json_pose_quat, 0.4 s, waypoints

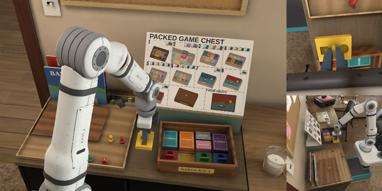R 423 -164 128, 0 2 -100, 100 1 0, 7. Base. Camera -395 -282 1007, 76 12 -64, 15 -99 0
{"arm": {"position": [0.423, -0.164, 0.128], "rotation": [0.004, -0.702, -0.712, -0.008], "gripper": 0.007}, "base": [0.000, 0.000, 0.000]}

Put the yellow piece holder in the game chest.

{"arm": {"position": [0.430, -0.305, 0.105], "rotation": [0.002, -0.693, -0.721, -0.001], "gripper": 0.000}}
